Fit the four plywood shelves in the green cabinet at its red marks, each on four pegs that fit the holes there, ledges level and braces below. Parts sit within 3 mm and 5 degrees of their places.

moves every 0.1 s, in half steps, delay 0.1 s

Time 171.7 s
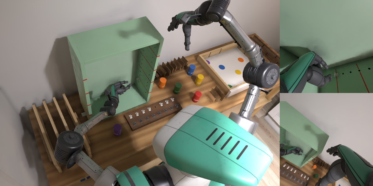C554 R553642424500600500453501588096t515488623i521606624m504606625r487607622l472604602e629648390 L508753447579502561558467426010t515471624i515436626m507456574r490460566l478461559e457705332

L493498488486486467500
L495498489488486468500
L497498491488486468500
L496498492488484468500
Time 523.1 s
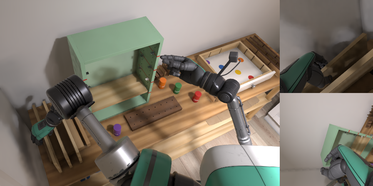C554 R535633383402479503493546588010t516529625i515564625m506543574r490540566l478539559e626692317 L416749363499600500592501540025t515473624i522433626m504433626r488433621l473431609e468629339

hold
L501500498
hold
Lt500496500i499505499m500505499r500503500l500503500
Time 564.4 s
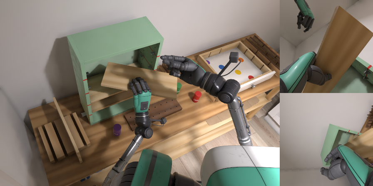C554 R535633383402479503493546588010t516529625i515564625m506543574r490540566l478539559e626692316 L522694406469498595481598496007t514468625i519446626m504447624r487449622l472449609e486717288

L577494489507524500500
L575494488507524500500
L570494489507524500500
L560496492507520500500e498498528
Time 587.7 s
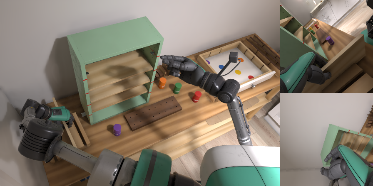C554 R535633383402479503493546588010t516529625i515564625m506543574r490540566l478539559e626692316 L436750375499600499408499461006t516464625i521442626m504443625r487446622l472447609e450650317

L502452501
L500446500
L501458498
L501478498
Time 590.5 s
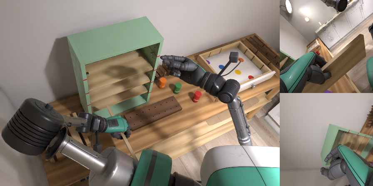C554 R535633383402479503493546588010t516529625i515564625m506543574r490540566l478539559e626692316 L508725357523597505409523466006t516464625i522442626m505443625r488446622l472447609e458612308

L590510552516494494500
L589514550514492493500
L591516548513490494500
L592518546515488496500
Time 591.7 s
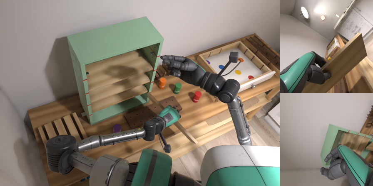C554 R536633383402479503493546588010t516529625i515564625m506543574r490540566l478539559e626692316 L563731385516584552423544454006t516464625i522442626m505443625r487446622l472447609e458681318

L525478509529472500500
L518474505528472497500t499477491r501506497
L511470502528474497500
L500466500528474497500
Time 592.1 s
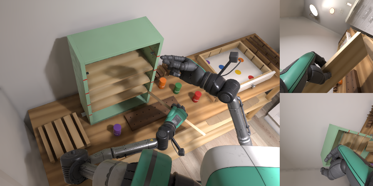C554 R535633383402479503493546588010t516529625i515564625m506543574r490540566l478539559e626692316 L568726388505571570433555449006t516464625i522442626m505443625r487446622l472447609e468698314

L491462499528474497500
L484462499529474495500e524526478
L477460499529476495500
L472456498529476495500
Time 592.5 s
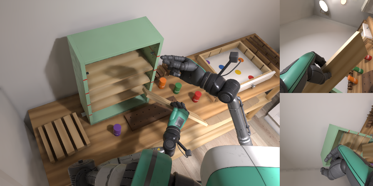C554 R535633383402479503493546588010t516529625i515564625m506543574r490540566l478539559e626692316 L565718388492555583445567450006t516464625i522442626m505443625r487447621l472447609e474706308

L467454495531478497500
L463454495531478497500
L458452494532478495500
L455452492532480495500
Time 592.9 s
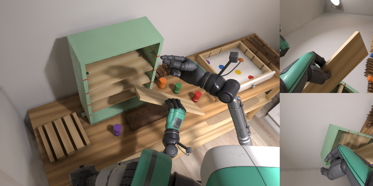C554 R535633383402479503493546588010t516529625i515564625m506543574r490540566l478539559e626692316 L557707388479536591455579458006t516464625i522442626m505443625r487447621l472447609e475708304

L452452490532480495500
L450450489533482493500e487490501
L451450487535482494500e485486504
L449450486535484494500e484486502
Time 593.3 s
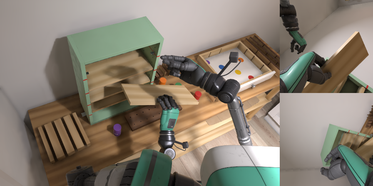C554 R535633383402479503493546588010t516529625i515564625m506543574r490540566l478539559e626692316 L546696386467515593464589473006t516464625i522441626m505443625r487447621l472447609e473707303

L445448485535484494500e481484500
L444444482533486493500t498478491m500503499e479482503
L442438479531488489500
L443436474528490487500
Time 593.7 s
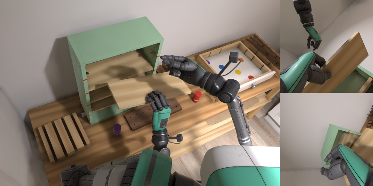C554 R535633383402479503493546588010t516529625i515564625m506543574r490540566l478539559e626692316 L534684382458494591471595492007t516464625i522442626m504443625r487447621l472447609e469703303

L451436477522494485500
L457444486516498487500
L465466506508500491500
L475488524
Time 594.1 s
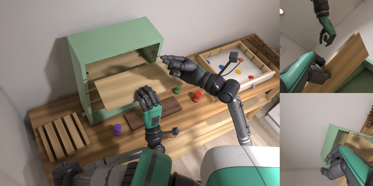C554 R535633383402479503493546588010t516529625i515564625m506543574r490540566l478539559e626692316 L523671379454486588481598505007t516464625i522442626m504443625r487447621l472447609e463697303

L484500528499500502500
L491502521
L498502511
hold
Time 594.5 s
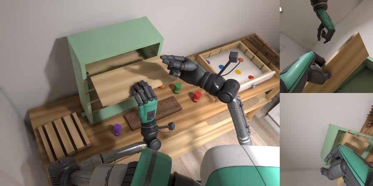C554 R535633383402479503493546588010t516529625i515564625m506543574r490540566l478539559e626692316 L520671384454487588481598505007t516464625i522442626m504443625r487447621l472446609e460694304

hold
hold
hold
hold
L497498505501498503500
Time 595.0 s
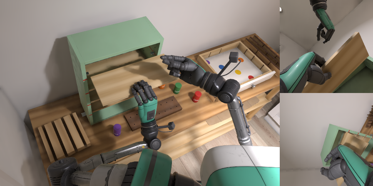C554 R535633383402479503493546588010t516529625i515564625m506543574r490540566l478539559e626692316 L520671384454487588481598505007t516464625i522442626m504443625r487447621l472446609e461694304

L494500508499496504500
L495502511498496506500
L495502511498496506500
L495500511499496504500
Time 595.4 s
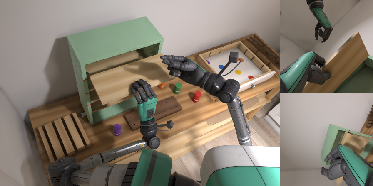C554 R535633383402479503493546588010t516529625i515564625m506543574r490540566l478539559e626692316 L519672386452487587478598503007t516464625i522442626m504443625r487447621l472446609e461694305

L496500509499496504500
L497500505t497478492r502506497
L499500502
hold
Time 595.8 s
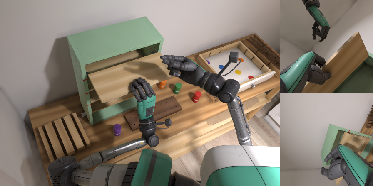C554 R535633383402479503493546588010t516529625i515564625m506543574r490540566l478539559e626692316 L518672388451486586476597502007t516464625i522442626m504443625r488447621l472446609e461694305

hold
hold
hold
L499498502
L496498507
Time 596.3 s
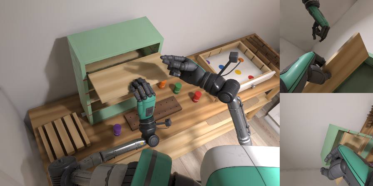C554 R535633383402479503493546588010t516529625i515564625m506543574r490540566l478539559e626692316 L518673388451487586476597502007t516464625i522442626m504443625r488447621l472446609e461694305

L493498514
L487500523
L482500531
L479498539
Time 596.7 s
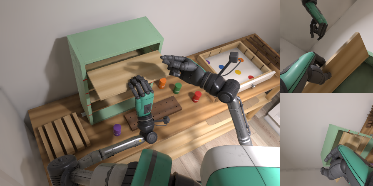C554 R535633383402479503493546588010t516529625i515564625m506543574r490540566l478539559e626692316 L515673392451486586476597502007t516464625i522442626m504443625r488447621l472446609e460693306

L476498547
L471500555e498488518
L466500559
L468502560
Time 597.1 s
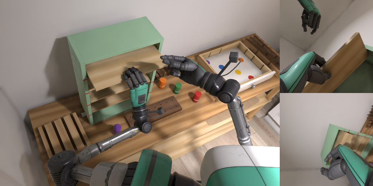C554 R535633383402479503493546588010t516529625i515564625m506543574r490540566l478539559e626692316 L509673403451486586476597502007t516464625i522442626m504443625r488447621l472447609e460692309

L469502558
L468500556
L472498549
L477500542
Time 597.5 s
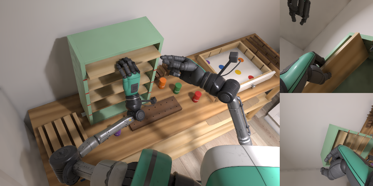C554 R535633383402479503493546588010t516529625i515564625m506543574r490540566l478539559e626692316 L502674416451486586476597502007t516464625i522442626m504443625r488447621l472447609e462691313

L482500531
L488498521
L495498511
hold
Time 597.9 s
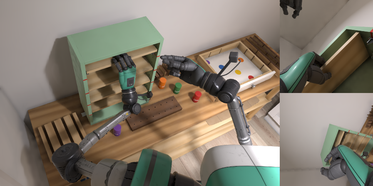C554 R535633383402479503493546588010t516529625i515564625m506543574r490540566l478539559e626692316 L499674423451487586476597501007t516464625i522442626m504443625r488447621l472447609e463692315

hold
hold
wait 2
L499496497
hold
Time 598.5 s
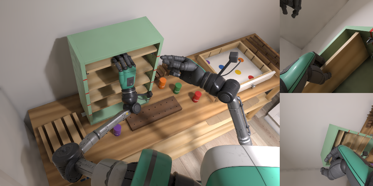C554 R535633383402479503493546588010t516529625i515564625m506543574r490540566l478539559e626692316 L499674423451487586476597501007t516464625i522442626m504443625r488447621l472446609e463692316

hold
hold
L502500501503502499500
L502504501504502498500
L502508501502500497500
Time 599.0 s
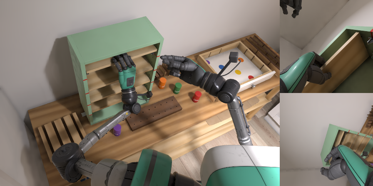C554 R535633383402479503493546588010t516529625i515564625m506543574r490540566l478539559e626692316 L499674423451486586476597502007t516464625i522442626m504443625r488447621l472447609e463692316

L500512500501500498500
L501514498
L501514498
L501510498
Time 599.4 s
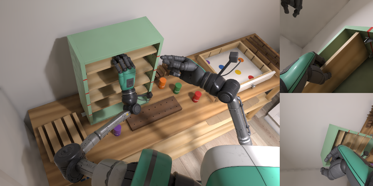C554 R535633383402479503493546588010t516529625i515564625m506543574r490540566l478539559e626692316 L499677423451487586478598503007t516465625i522442626m504443625r488447621l472446609e465693316

L499506497
L497502498
L495498497
L495498497
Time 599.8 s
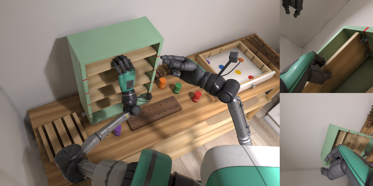C554 R535633383402479503493546588010t516529625i515564625m506543574r490540566l478539559e626692316 L499679423451487586478597503007t516464625i522442626m504443625r488447621l472447609e465694315

hold
L498502496501500503500
L499504497499500504500
L500504500
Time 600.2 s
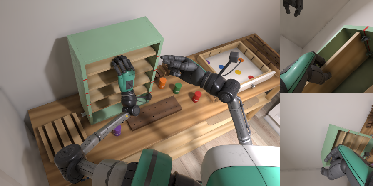C554 R536633383402479503493546588010t516529625i515564625m506543574r490540566l478539559e626692316 L498680423452486586477597503007t516464625i522442626m504443625r488447621l472446609e464693315

L502504501499500502500
hold
Lt498478492m500502499r500505497
hold
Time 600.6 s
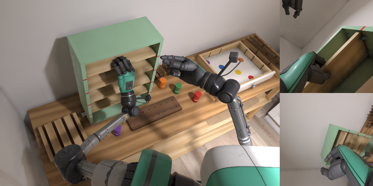C554 R535633383402479503493546588010t516529625i515564625m506543574r490540566l478539559e626692316 L498681423452486587476597502007t516464625i522442626m504443625r488447621l472447609e464693315

hold
L501502498t499489497i499508498m500501500r501502499
Lt500501500i500501500m500501500r501500500
Li500499500m500499500r500499500l500499500
L500500500t500502500i500499500m500499500r500499500l500498500
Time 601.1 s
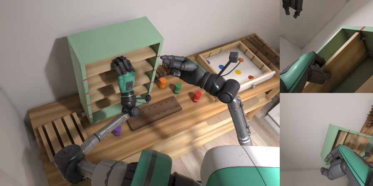C554 R535633383402479503493546588010t516529625i515564625m506543574r490540566l478539559e626692316 L498681423452486587476597502008t516465625i521440627m504443626r488446621l472447609e464694315

Lt500502499i500498499m500498499r500498500l500497500
Lt500503499i500498499m500497499r500498500l500496500
Lt499507500i500493499m500492500r500490500l500492500
Lr500490500l500488500
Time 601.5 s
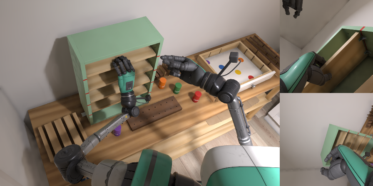C554 R535633383402479503493546588010t516529625i515564625m506543574r490540566l478539559e626692316 L498681423452486587475597502013t516467624i521438626m504441625r488444621l472444609e464693315

Li500496500r500491500l499490500
Lm500498500l500493500
hold
Li500501500
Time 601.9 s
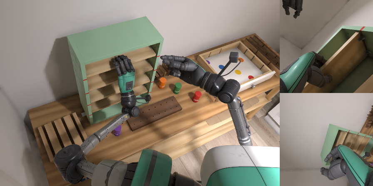C554 R535633383402479503493546588010t516529625i515564625m506543574r490540566l478539559e626692316 L498681423452486587475597502025t515473625i521432626m504434626r488433621l472432609e464693315

L503500495
L507500486
L515498469
L525498452
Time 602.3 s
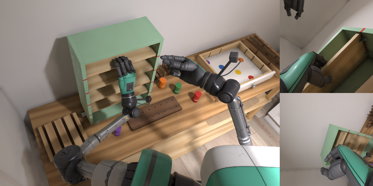C554 R535633383402479503493546588010t516529625i515564625m506543574r490540566l478539559e626692316 L500681421452486587476597502025t515474625i521433626m504433626r488433621l473430609e464694314

L535500437
L542502422e488498478
L544514416e494504477
L544534416e503516473
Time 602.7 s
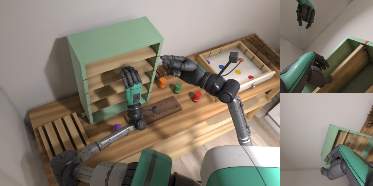C554 R535633383402479503493546588010t516529625i515564625m506543574r490540566l478539559e626692316 L507682406452486587476597502025t515474625i521433626m504433626r488433621l473430609e462693310

L536554431
L525570454500498500500
L516572472
L512562479
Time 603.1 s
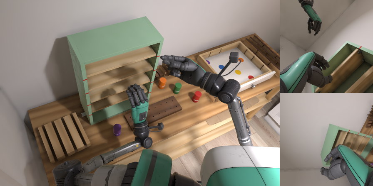C554 R535633383402479503493546588010t516529625i515564625m506543574r490540566l478539559e626692316 L514694393451487586476597501025t515474625i521433626m504433626r488433621l473430609e464698304

L508546484
L507530490
L503516495
L501506498
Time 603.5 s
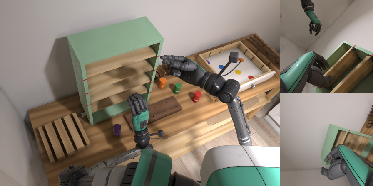C554 R535633383402479503493546588010t516529625i515564625m506543574r490540566l478539559e626692316 L516703389451486586476597502025t515474625i521433626m504433626r488433621l473430609e468703302

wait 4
L500500500
L499500502
hold
hold
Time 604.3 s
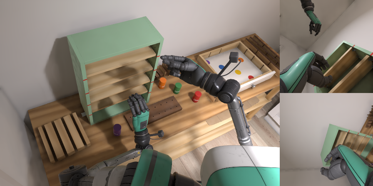C554 R535633383402479503493546588010t516529625i515564625m506543574r490540566l478539559e626692316 L516704389451487586476597501025t515474625i521433626m504433626r488433621l473430609e468703302

hold
hold
hold
hold
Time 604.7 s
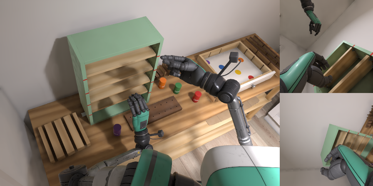C554 R535633383402479503493546588010t516529625i515564625m506543574r490540566l478539559e626692316 L516704390451487586476597501025t515474625i521433626m504433626r488433621l473430609e468703302

hold
hold
hold
hold
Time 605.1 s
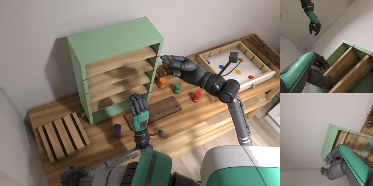C554 R535633383402479503493546588010t516529625i515564625m506543574r490540566l478539559e626692316 L516704390451487586476597501025t515474625i521433626m504433626r488433621l473430609e468703302

done
